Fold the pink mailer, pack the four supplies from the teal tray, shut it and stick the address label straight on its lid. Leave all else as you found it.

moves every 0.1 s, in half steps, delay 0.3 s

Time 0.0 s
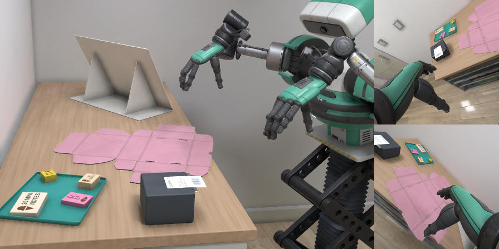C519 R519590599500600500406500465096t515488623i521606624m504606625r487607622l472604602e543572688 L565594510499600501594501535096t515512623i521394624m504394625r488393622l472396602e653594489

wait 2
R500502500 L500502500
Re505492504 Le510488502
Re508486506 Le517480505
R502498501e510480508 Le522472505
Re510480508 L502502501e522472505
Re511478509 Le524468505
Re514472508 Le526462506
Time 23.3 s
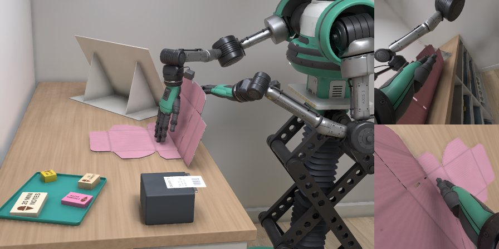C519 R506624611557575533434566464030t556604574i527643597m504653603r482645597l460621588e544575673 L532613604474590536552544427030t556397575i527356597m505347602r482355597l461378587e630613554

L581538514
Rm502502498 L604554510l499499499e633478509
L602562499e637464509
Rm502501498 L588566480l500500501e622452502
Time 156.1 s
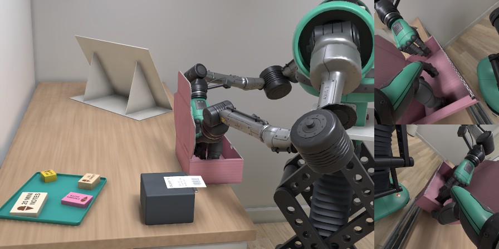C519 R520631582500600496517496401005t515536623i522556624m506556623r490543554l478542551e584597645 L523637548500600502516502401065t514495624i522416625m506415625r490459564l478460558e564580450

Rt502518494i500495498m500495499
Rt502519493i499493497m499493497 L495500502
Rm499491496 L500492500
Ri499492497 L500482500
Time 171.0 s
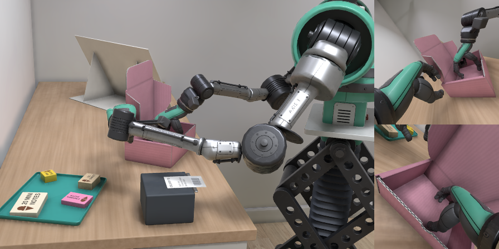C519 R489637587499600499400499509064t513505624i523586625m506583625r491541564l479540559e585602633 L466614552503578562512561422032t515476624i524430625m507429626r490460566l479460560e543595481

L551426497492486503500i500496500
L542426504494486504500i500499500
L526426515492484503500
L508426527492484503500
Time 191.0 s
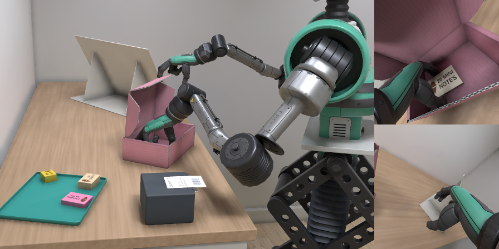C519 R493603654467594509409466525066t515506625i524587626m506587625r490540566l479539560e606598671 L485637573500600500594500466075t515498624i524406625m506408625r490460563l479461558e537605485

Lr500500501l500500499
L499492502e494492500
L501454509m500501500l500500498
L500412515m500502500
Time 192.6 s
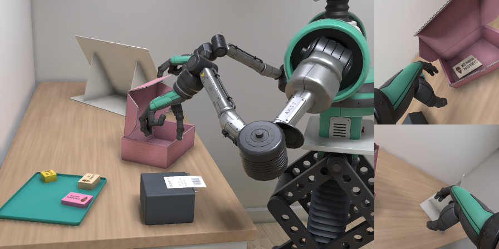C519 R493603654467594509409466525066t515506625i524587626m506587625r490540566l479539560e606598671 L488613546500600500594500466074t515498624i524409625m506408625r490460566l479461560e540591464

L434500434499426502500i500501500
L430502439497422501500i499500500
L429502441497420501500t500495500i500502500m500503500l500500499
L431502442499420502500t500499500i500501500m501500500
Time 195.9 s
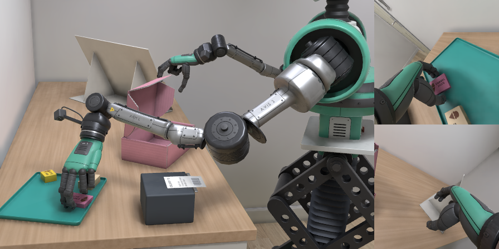C519 R493603654467594509409466525066t515506625i524587626m506587625r490540566l479539560e606598671 L440637498500600500529500596057t515490625i524418625m506418625r490460566l479461559e525593488

Lt500496500i500505500m500505500
Lt500496500i500505500m500505500
Lt500496500i500505500m500505500
Lt500498500i500501500m500501500
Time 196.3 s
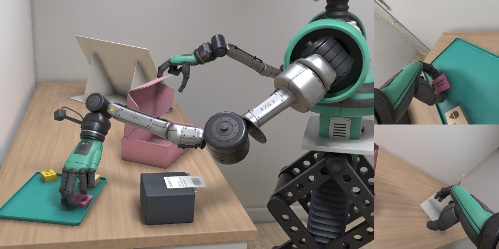C519 R493603654467594509409466525066t515506625i524587626m506587625r490540566l479539560e606598671 L440637498500600500529500596046t515485625i524424625m506424625r490460566l479461559e525593488

Lt500493499i500502499m500502499r500500499l500500499
Lt501487498i499504499m500504498r500500497l500500497
Lt501486498i499506499m500505498
Lt501486498i499507499m500507498r500500497
Li500508499r500500497l501499497
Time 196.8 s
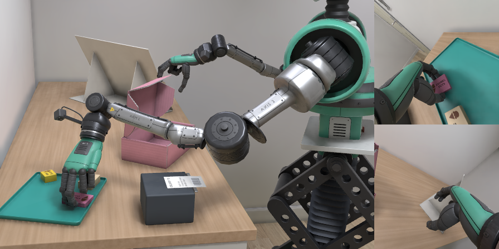C519 R493603654467594509409466525066t515506625i524587626m506587625r490540566l479539560e606598671 L440637498500600500529500596042t515484625i524427625m506426625r490460565l479461559e525593488

hold
Lr500500497
L500490500500506500500r500500497l500500498
L500448500500532500500
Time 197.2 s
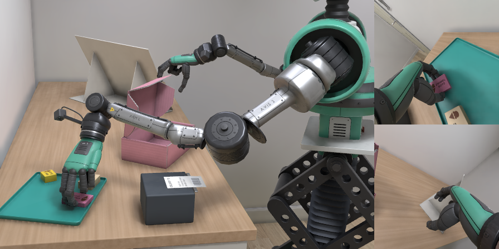C519 R493603654467594509409466525066t515506625i524587626m506587625r490540566l479539560e606598671 L440637498500600500529500596041t515483624i524427625m507427625r490460561l479460555e525593488

L501402503500560500500
L506384502500572500500r500499498l500499498e519464421
L515398511501570498500
L534432527501566498500
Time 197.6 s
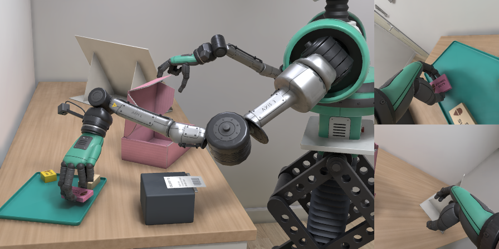C519 R493603654467594509409466525066t515506625i524587626m506587625r490540566l479539560e606598671 L439631499500600499542501591041t515483624i524427625m507427625r490460558l479460553e526593485

L555464546501566498500r499499499l500499499
L578488562501570498500
L595496574501576498500
L605500582503578499500r500498499
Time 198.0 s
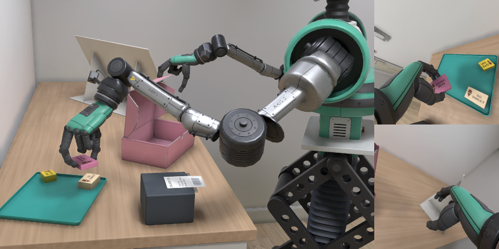C519 R493603654467594509409466525066t515506625i524587626m506587625r490540566l479539560e606598671 L444613502500600499579501561041t515483624i524427625m507427625r491459557l479459551e531587471

L606502584503580499500e548458442
L604502584502580496500
L601502585502576496500
L591502595503560497500
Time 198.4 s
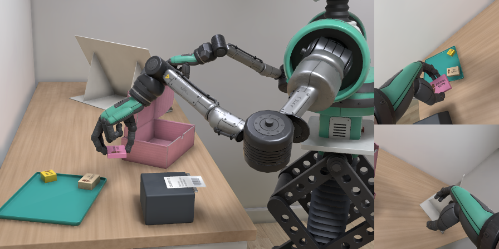C519 R493603654467594509409466525066t515506625i524587626m506587625r490540566l479539560e606598671 L463612517499600499599501513041t515483624i524427625m507427625r490457556l478458551e541583458

L577504607503538499500
L563504621501518498500
L554504628
L552504632
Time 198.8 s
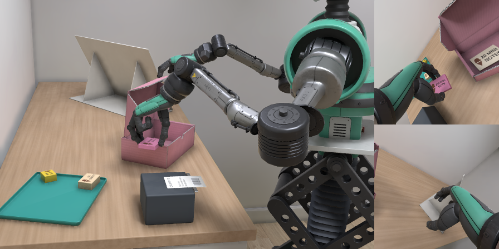C519 R493603654467594509409466525066t515506625i524587626m506587625r490540566l479539560e606598671 L483612535500600499594500466041t515483624i524427625m507427625r490457555l478458550e546577452

L550504631
L548504626502500501500
L540504620
L512508609
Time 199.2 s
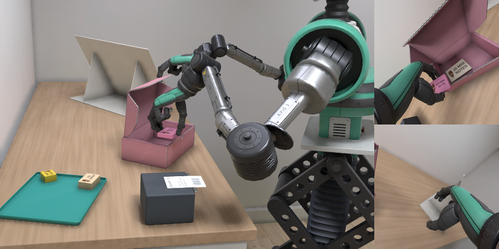C519 R493603654467594509409466525066t515506625i524587626m506587625r490540566l479539560e606598671 L494613561500600499592499461041t515483624i524427625m507427625r490457555l478458550e537594471

L482512596
L463526575
L459546557e493500538
L468578530
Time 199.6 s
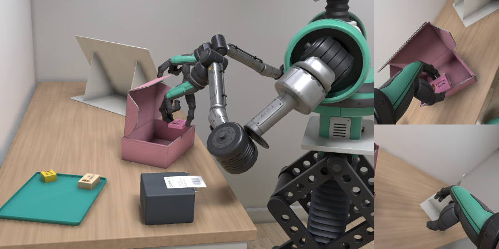C519 R493603654467594509409466525066t515506625i524587626m506587625r490540566l479539560e606598671 L500614584500600499592500461041t515483624i524427625m507427625r490457555l478458550e530602495

L480598511
L492584499
L495550496
L497528497t502486498i499507499m499506499
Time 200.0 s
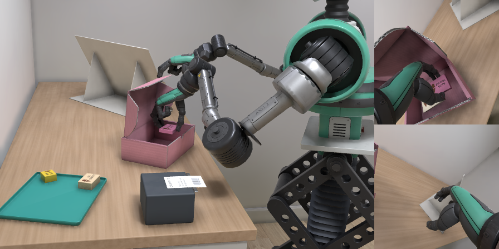C519 R493603654467594509409466525066t515506625i524587626m506587625r490540566l479539560e606598671 L493625595500600499592499461041t515483624i524427625m507427625r490457555l478458550e528602505

L499524497
L501518498
L500516496498500499500t501490499i499505499m500504500
Lt500497500i500502500m500502500
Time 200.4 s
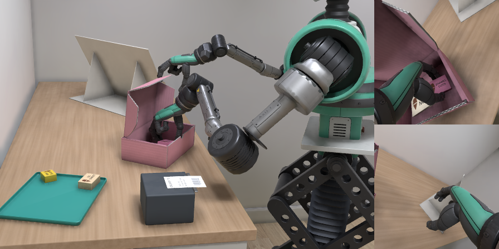C519 R493602654467594509409466525066t515506625i524587626m506587625r490540566l479539560e606598671 L493635595500600500592500461040t516483624i524427626m506427624r490457555l478458550e531606503

Lt500501500i500499500m501500500
Lt500501500m500499500
Lt500502500i500498500m500498500
Lt500502500i500497500m500497500
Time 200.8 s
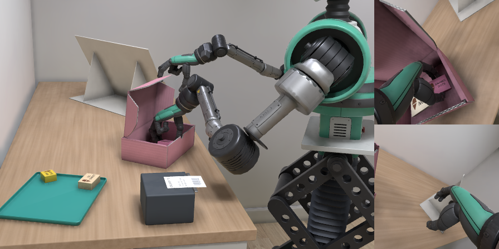C519 R493603654467594509410466525066t515506625i524587626m506587625r490540566l479539560e606598671 L493635595500600500592500461041t516483624i524427626m506427625r490457555l478458550e532606503

Lt500505500i500492500m500494500r500501501l500501501
Lt500507500i500487500m500491500r500501502l501503503
Lt500504500i500486499r500502506l500501504
Li500489499r500501504l500501504
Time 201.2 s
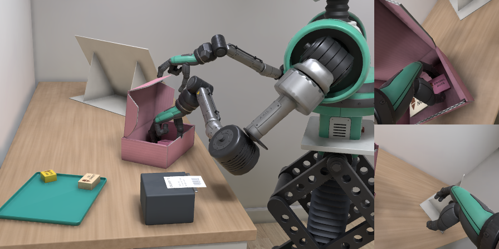C519 R493603654467594509409466525066t515506625i524587626m506587625r490540566l479539560e606598671 L493637595500600499592500461046t515486624i524425625m506424625r490457555l478458550e532606503

Li500493499r500502507l500500506
Lr500501505
Li500503501m500499501r500501505
Li500506501r500500502
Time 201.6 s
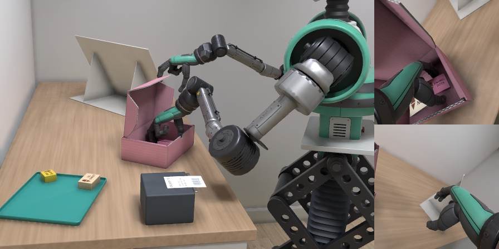C519 R493603654467594509409466525066t515506625i524587626m506587625r490540566l479539560e606598671 L493637595500600499592500461061t515491624i524412625m506416625r490459560l478460554e532606503

Lm500498501l501500501
Li500504500
Li500503500
Li500503500
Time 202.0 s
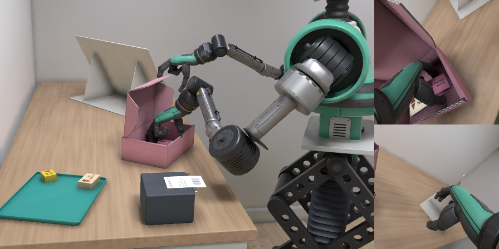C519 R493603654467594509409466525066t515506625i524587626m506587625r490540566l479539560e606598671 L493637595500600499592500461061t515491624i524413625m507417625r490460566l478461559e532606503

L500474500
L502424501m499498500
L504392500i499500500m500499500e471470514
L510398491i500499500m500501500
L521426474
